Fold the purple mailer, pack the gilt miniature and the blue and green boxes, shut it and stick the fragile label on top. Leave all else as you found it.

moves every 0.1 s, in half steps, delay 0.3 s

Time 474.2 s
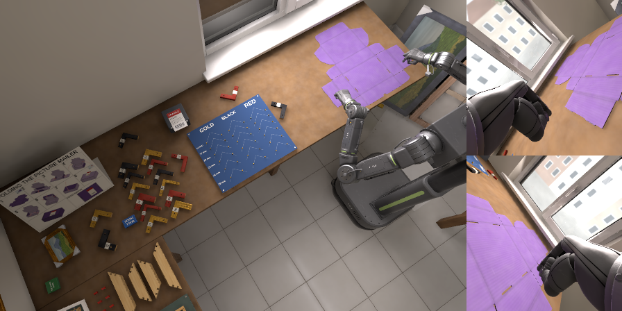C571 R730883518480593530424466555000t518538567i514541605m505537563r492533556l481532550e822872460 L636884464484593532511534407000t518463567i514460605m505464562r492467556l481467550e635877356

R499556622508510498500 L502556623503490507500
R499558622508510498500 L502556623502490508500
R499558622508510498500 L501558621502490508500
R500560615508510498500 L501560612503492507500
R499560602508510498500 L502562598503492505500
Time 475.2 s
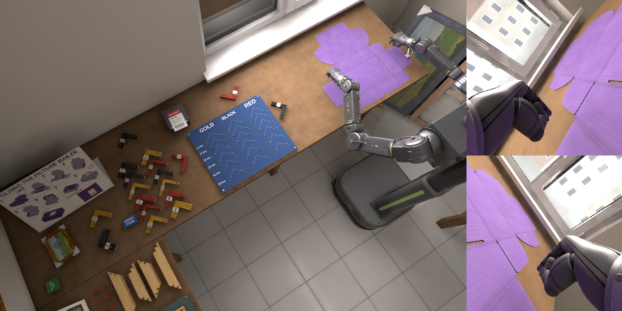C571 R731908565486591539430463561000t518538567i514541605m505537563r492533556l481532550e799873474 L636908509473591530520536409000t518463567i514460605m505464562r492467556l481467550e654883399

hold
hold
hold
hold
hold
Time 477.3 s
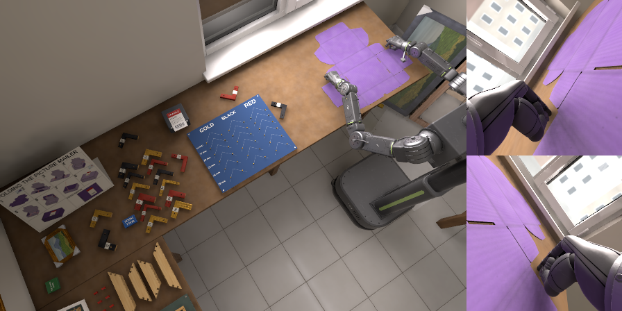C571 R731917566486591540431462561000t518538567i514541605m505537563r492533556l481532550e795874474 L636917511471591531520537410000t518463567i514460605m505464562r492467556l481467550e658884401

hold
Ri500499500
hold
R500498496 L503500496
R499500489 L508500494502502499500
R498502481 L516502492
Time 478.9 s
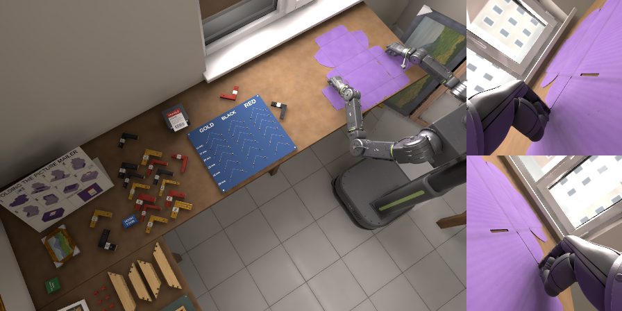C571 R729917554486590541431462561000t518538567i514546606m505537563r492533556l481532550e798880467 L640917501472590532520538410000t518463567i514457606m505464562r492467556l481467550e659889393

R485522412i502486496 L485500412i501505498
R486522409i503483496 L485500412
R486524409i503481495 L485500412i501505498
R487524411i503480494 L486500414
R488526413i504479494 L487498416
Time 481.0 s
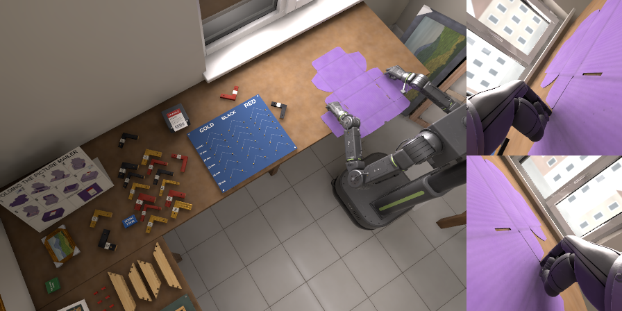C571 R722918517485590542431460560000t518538567i513550607m505537563r492533556l481532550e802894437 L633917462471591531522538410000t518463567i515459605m505464562r492467556l481467550e652889353

R507512488493496494500i506473485
Ri505477485
Ri505478485 Li499500500
R504516494
Ri504484489
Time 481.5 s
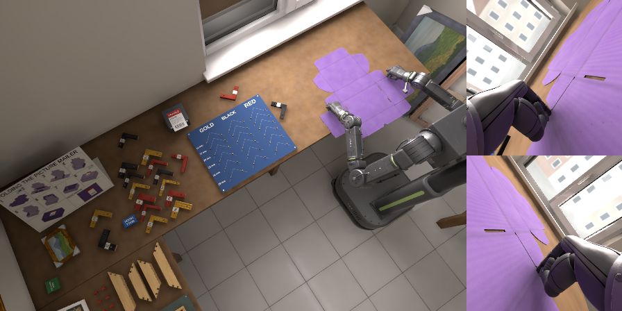C571 R722917515485591538427464559000t518537567i515535603m505537563r492533556l481532550e805892440 L634917463470591530525537411000t518463567i515460605m505464562r492467556l481467550e654891354

Ri503486490
Ri503486491
R502512504t500501500i503487491 L496490506
R499506512i503488492 L492476511
R499484522497496499500i502489493 L511458508499506498500
R503460530496490500500i502492495 L541444498500512496500
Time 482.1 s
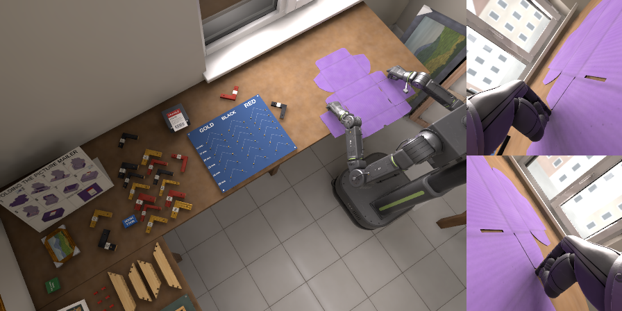C571 R723917514485592537427465559000t518535568i516530601m505537563r492533556l481532550e805892440 L634917463470591530525537411000t518463567i514460605m505464562r492467556l481467550e654891354

R503458540495482503500i501496497 L577450486498520492500
R504472547491474504500i499503502 L605466475498526490500
R506494555489468505500i499505503 L621482470497532488500
R509504562487466506500i499505502 L630490470496534486500
R511510566487464506500i499503501 L631492470496534486500
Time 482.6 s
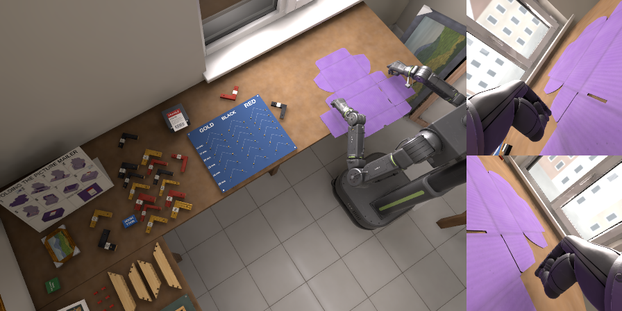C571 R723913520483593533423467555000t518536568i517528599m505537563r492533556l481532550e807889447 L641909463475592531519536409000t518463567i514460605m505464562r492467556l481467550e651889354

R512510567486466504500 L631492470496534486500
R512510567486466504500i500502501 L631492470496534486500
R510508568487466506500 L631492470496534486500
R507508567487466506500 L631492470496534486500
R505506564488466508500i499502501 L629494469495534485500
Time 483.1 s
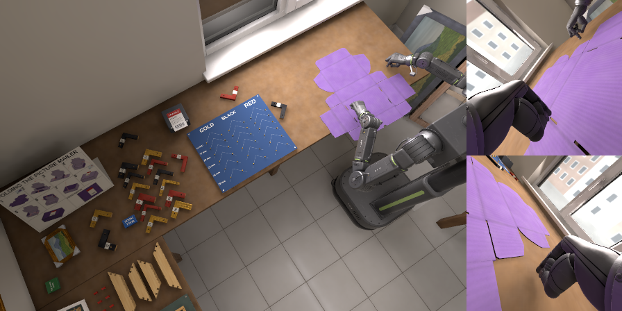C571 R724914532475595519413469538000t518536568i515536603m505537563r492533556l481532550e811876465 L667906457490594532501533406000t518463567i514460605m505464562r492467556l481467550e653889350

R501502546492474506500 L597496477497526488500
R498500523495484504500 L557496485498516492500
R499498507 L525498493
hold
hold
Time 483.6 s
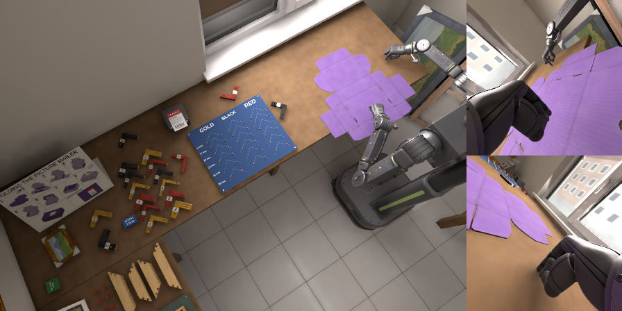C571 R725916544468595504407468521000t518537568i515538604m505537563r492533556l481532550e798871476 L691905452504595531484531406000t518463567i514460605m505464562r492467556l481467550e657891350

hold
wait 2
Rt504502503i499507502m500500503
Rt514514506i498536503m499505521r500500510l500500503
Rt523526506i500561494m498536542r498515535l499502518
Rt524535499i506570477m499574531r495556542l491528536
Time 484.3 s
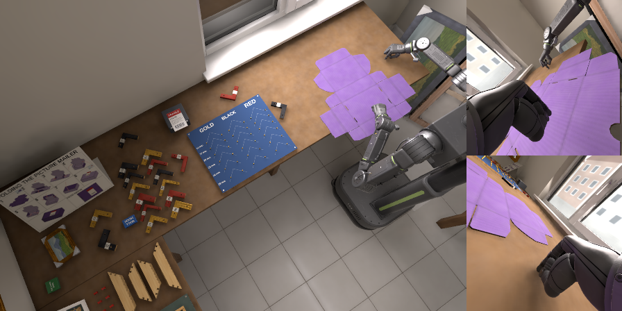C571 R725916545468595503407468519000t518537568i515539604m505537563r492533556l481532550e796870477 L693905451506595530482531407000t518463567i514460605m505464562r492467556l481467550e657891350

Rt517536490i507551472m503583500r494583517l485559526
Rt505528485i504523483m499556481r496568493l486566501
Rt498514490i504507493l491543485
Rt496505496i503503497m498507493r500509492l499516487
R499500498t498501500i503502497r500506494l501505495 L501502497
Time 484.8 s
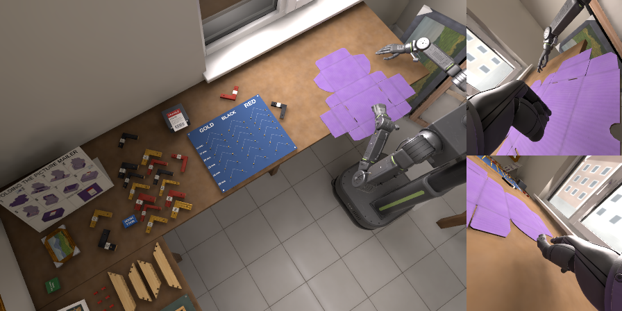C571 R725916545468595503407468519024t551578570i519615588m506616597r486601598l470574589e796870477 L693905451506595530482531407000t518463567i514460605m505464562r492467556l481467550e657891350

R491508504503500501500 L513522490506494499500
R481520516506500504500i500502497 L528548480513486499500
R475524514508500503500l500500499 L529558478514484498500
R477526507i500503497l500501498 L523554483
R481522498 L513544490
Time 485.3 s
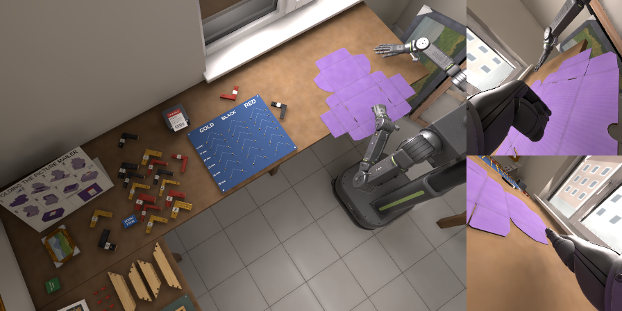C571 R724917545468595504407468519023t547587563i522618585m504629586r485621583l467604572e795870477 L694907451506595532484532407000t518463567i514460605m505464562r492467556l481467550e658891349

R483522492i501502497l500501498 L506540493
R482522491i501502497 L503538496
R482522489i500501499 L501536497
R468516479l499501498 L501528497
R448508469i500499501 Li500501500
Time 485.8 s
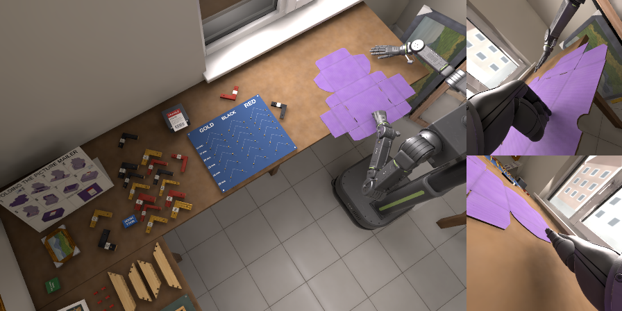C571 R720922546467594507408466518025t547587563i523620582m504629586r485621582l467602573e789872478 L698917448504593537489537408000t518463567i514460605m505464562r492467556l481467550e668892341

R432502459i500499501
R424498456501500502500
R441498464 L497486499506494499500
R465498477 L495468503513490500500
L485456516520486500500
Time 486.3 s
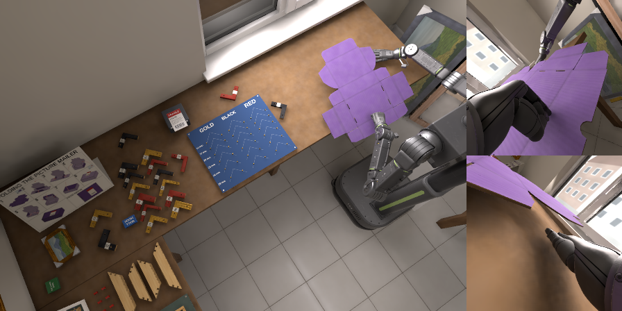C571 R711925542467594507408466518025t547587563i523620582m504629586r485621582l467602574e785874476 L698921448504593537490537408000t518463567i514459605m505464562r492467556l481467550e669892340

Ri500500499 L474454534522484501500
L453466560524486500500
L434482581524490500500
Ri500500501 L432500582522492499500
L444514568515494500500
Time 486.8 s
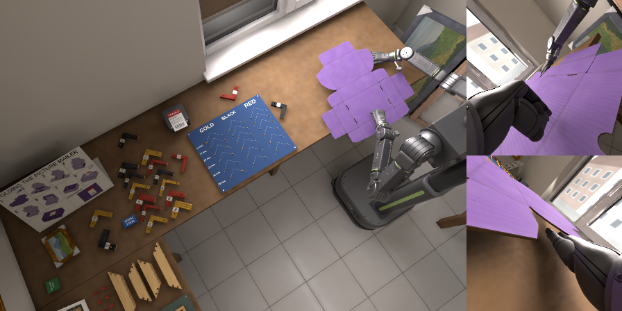C571 R705925538466594507408465518024t547587563i523620581m504629586r485621582l467602574e783876475 L695915452501588547497547412000t518463567i515460604m505464562r492467556l481467550e673893339

Ri500500501 L464526541511496499500
R500496496l500502498 L483532517
R497478479500492500500i500498501 L495528503
R494454459500480500500i499498502l500502498e529490506 L499524498
R494436441500470500500i500499500l500501498 Li500499500
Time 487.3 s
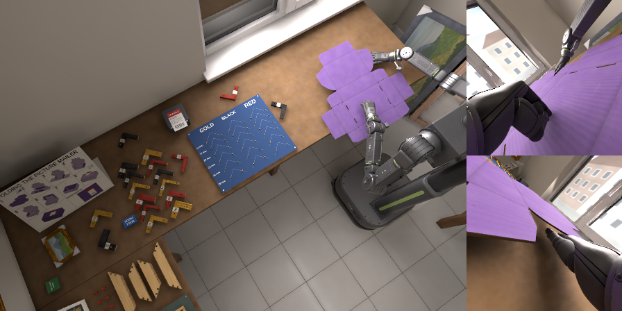C571 R705925538466594507408465518025t547587563i523620582m504629586r485621582l467602574e783876475 L684916466500582557501557418000t518463567i515461604m505464562r492467556l481467550e671896348

R497430428500462500500i500503497l500501498
R505434420500460500500i501503497 L498518501i500501500
R512444413500458500500t505500498i500501498l500501499 Li500502499
R523460408500460500500 Li500503499
R530476404499464498500 Li500502500
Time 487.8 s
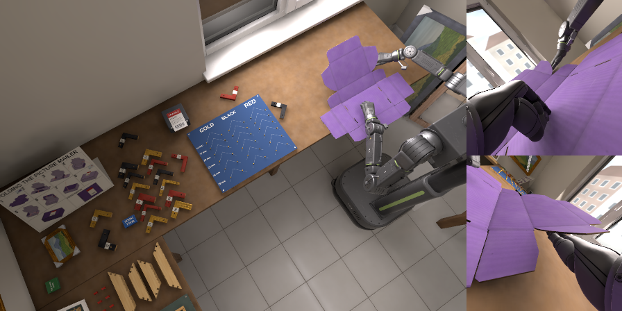C571 R704915529466594502406465503024t542588564i522620582m504629586r485621582l467603573e789874475 L684917466500581559501559419000t518463567i514458605m505464562r492467556l481467550e672896348

R537496405499468498500t508498498l499501498 Li500502499
R541512408499474498500t507498498i500500501
R538524420498480501500t508497499 Li500501500
R531530435498486501500t508497500l500501499 Li500501500
R527532450t505498500
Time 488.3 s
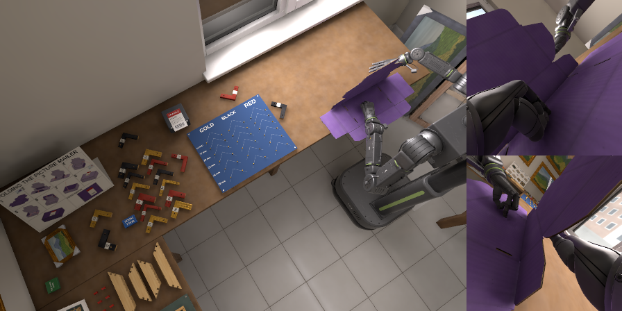C571 R710909510467594494408466479023t544589562i522620581m504629586r485621582l467603572e800874473 L684917466500581558501558419000t518463567i514459605m505464562r492467556l481467550e672896348

R523532459t505498500
R516524473t505498500i501500499l500501498
R508516483t504498501
Rt508496502
R500508496t511495502l500501499 Li501503499
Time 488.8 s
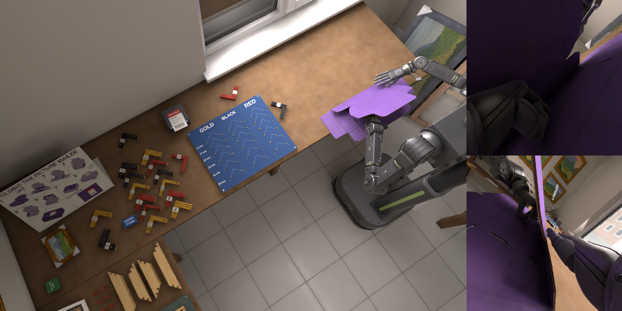C571 R716915498467594490410465473022t543589560i522620582m504629586r485621582l466604571e808876467 L684917466500581558501558419000t518463567i514458605m505464562r492467556l481467550e672896348

R491492513504502498500t512494503 Li501504499r500499499
R482474537504504498500t514494504e483486525
R470464558504506498500t513494503i500500501l500501498 Li501505498
R462464575t508495503
R459476579502510499500t505496502 Li500504499
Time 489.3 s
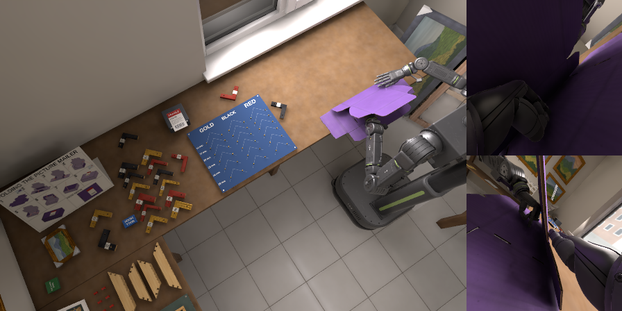C571 R716915498467594489410465474023t543589561i523620581m504629586r485621582l467604571e809876466 L684917466500581559501559419000t518463567i514458605m505464562r492466555l481467550e672896348

R460490576502518499500l499501499 Li500502499r500501501
R467504571503522501500l499501499 Li500502499
R472516568503524501500t499500500i500500499 Li500504499
R487522568503518501500t497501500l500501499 Li501506498
R511526570502514499500t497502499 Li501507498
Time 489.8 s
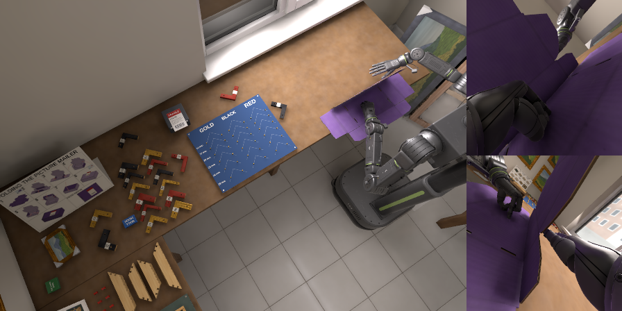C571 R709910512467594492408466480029t554583564i523620582m504629586r485621582l467603572e800873473 L684917466500581558501558419000t518463567i514459605m505464562r492466555l481467550e672896348

R546520571500512500500t496503499 Li501505498
R582514572500514500500t496503499
R606506572502516499500t496503499i500500501
R614502568502516499500 Li500504499
R588500552
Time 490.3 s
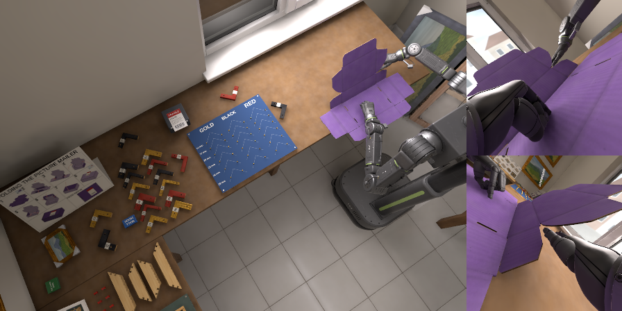C571 R711914527466594496407466491027t550585563i523620581m504629586r485621582l466604571e792873476 L684917466500581558501558419000t518463567i515460604m505464562r492467556l481467550e672896348

R551500529t501500500
R521500512t501500500
Ri500500499
hold
Rt499500500
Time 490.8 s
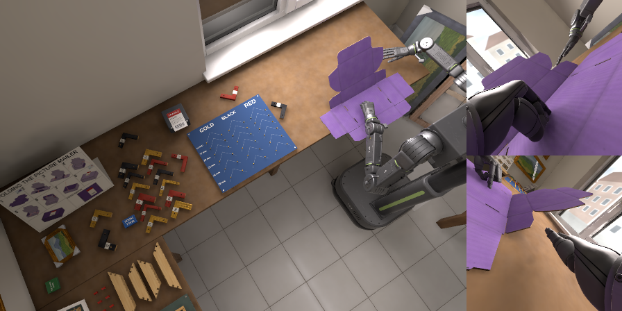C571 R728915537465594500406465498025t548587562i523620582m504629586r485621582l466604570e798871476 L684917466500581558501558419000t518463567i514459605m505464562r492467556l481467550e672896348

Li501505498
hold
R498502501
Li501506498
Ri500500501
R498500501
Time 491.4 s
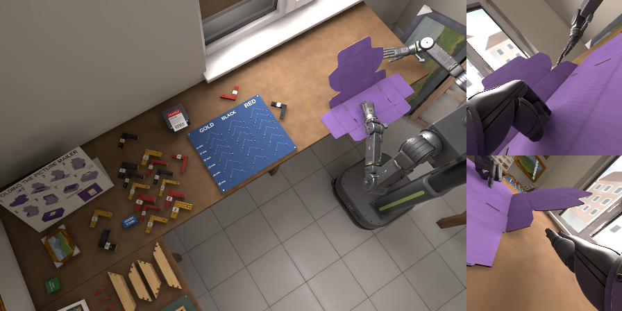C571 R729915538466594500406466498025t547587562i523620581m504629586r485621582l466604570e799870476 L684917466500581559501559419000t518463567i514459605m505464562r492467556l481467550e672896348

hold
hold
hold
R522498467500506485500e555492485
R538498436500510471500i500500499e594482474
R527500417499510470500
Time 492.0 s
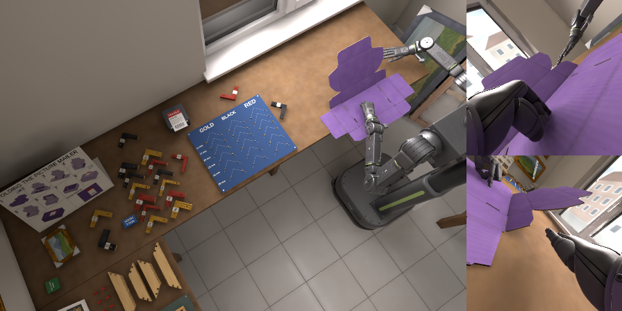C571 R729915538466594500406466498025t547587562i523620582m504629586r485621582l466604570e798870477 L684917466500581558501558419000t518463567i514459605m505464562r492467556l481467550e672896348

R500504416498506477500
R486508423
R489508428497498495500
R504506428499494498500
R517504424500492500500i500501500
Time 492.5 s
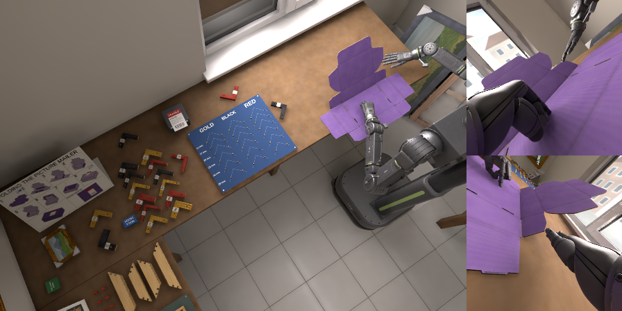C571 R733915527480598501402480503025t547587562i523620581m504629586r485621582l466604570e811868473 L684917466500581558501558419000t518463567i514459605m505464562r492467556l481467550e672896348

R520506416499490498500i503500501
R515502414500490500500i503499502
R502500415500496500500
R489498415498502501500i503499501
R474496417497510499500
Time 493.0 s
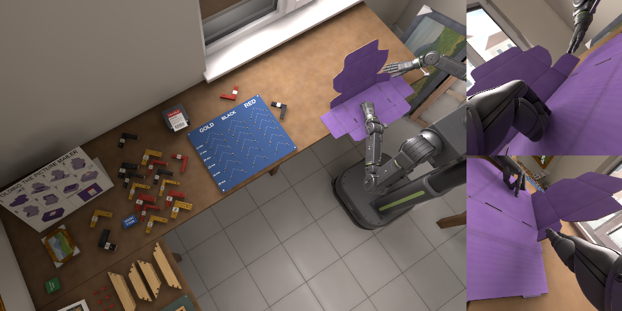C571 R734917512482598501402482501026t547587562i521622580m504629586r485621582l466604570e820867467 L684917466500581558501558419000t518463567i514460605m505464562r492467556l481467550e672896348

R463496420497516499500i503500500
R453496427500522500500i502500500
R446498432500528500500
R443500440500534500500i501499501
R439502449500538500500i499500499
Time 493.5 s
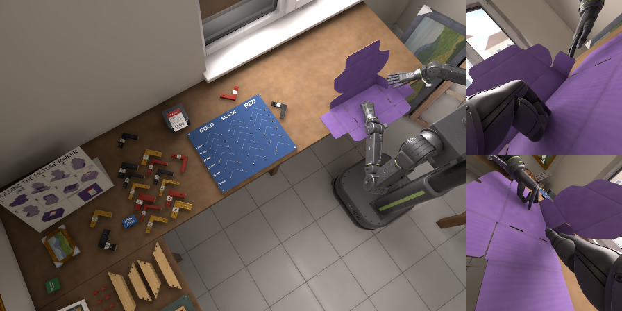C571 R732916495483599501402483504025t547587562i523620582m504629586r485621582l466604570e827865463 L684917466500581558501558419000t518463567i514460605m505464562r492467556l481467550e672896348

R438504467501540502500
R439508482501540502500
R443510496500536500500m501501499
R448512502500532500500 Li501506497
R454514506500526500500
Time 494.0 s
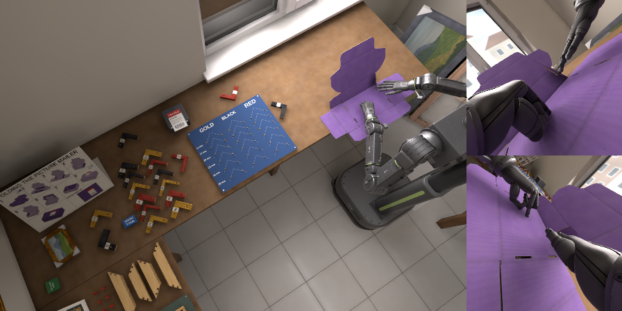C571 R721917484484599504405483526024t547587562i523620582m503628586r485621582l466604570e821877455 L684917466500581558501558419000t518463567i514459605m505464562r492467556l481467550e672896348

R460514508502522499500
R472510506502514499500 Li501508496
R484506503 Li501508497
hold
R500500500500500500500
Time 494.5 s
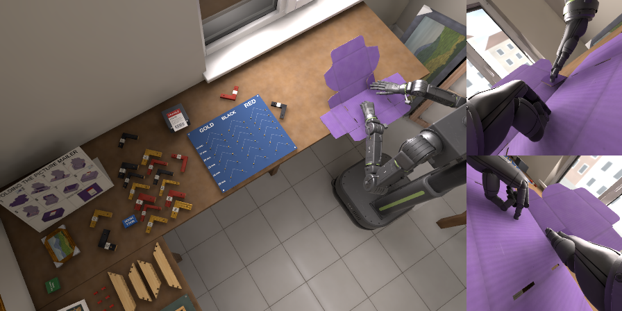C571 R711919484484598508413482547025t547587562i523620581m504629585r485621582l466604570e808888447 L684917466500581559501559419000t518463567i514458605m505464562r492467556l481467550e672896348

R521492493500492500500 Li502509497
R544484486500484500500m500499500 Li502510496
R562478482500478500500 Li502509496
R569476481500474500500
R572472484500474500500m499499502 L502516499496500502500i501509496
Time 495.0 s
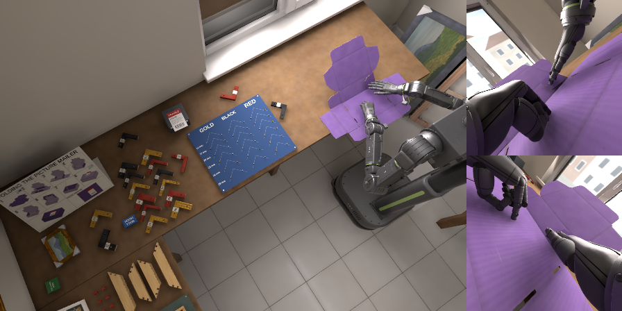C571 R709919484485598509414482548025t547587562i523620581m504630585r485621582l466604570e807889446 L684917466500581559501559419000t518463567i514459605m505464562r492467556l481467550e672896348

R574466488497476499500m500500501 L502514499i500507497
R578454492497480499500 L502500499
R582442495497486499500m500501499 L502482499e484498503
R583430494 L500466500i501508497
R578424492 L499454498i501506498
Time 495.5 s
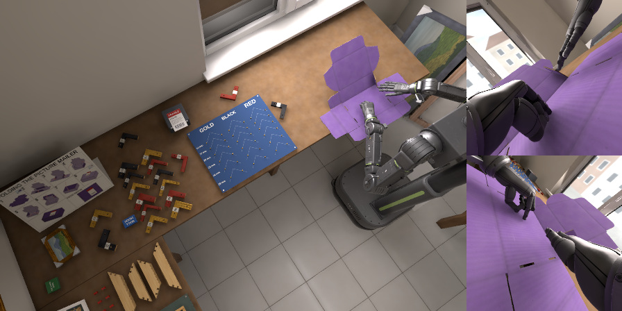C571 R723914480483598507408482534024t547587562i523620581m503628586r485621582l466604570e823877450 L684917466500581559501559419000t518463567i515458605m505464562r492467556l481467550e672896348

R555440490 L500462496i499498501
Li499495502
R509486496500498500500 Li499496501
Li500499500
Li500499500
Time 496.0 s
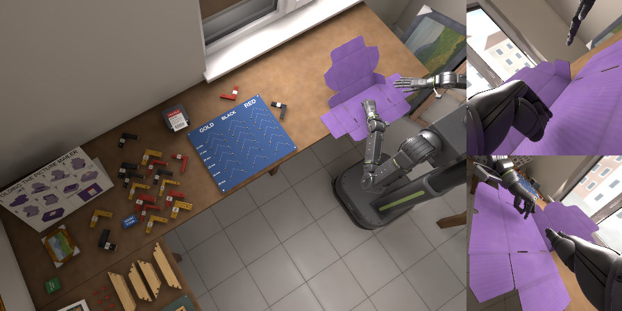C571 R739901479483598505406482528025t547587562i523620581m504629585r485621582l466604570e840853455 L684911466499582557501557418000t518463567i515464603m505464562r492467556l481467550e669895349

hold
R501496497 L499494498i499496501
R501484497e500484500 L499484498e500484500
R501466497e500468500 L499466498e500466500
R499446498e501450502 L501448497i500499501e500452500
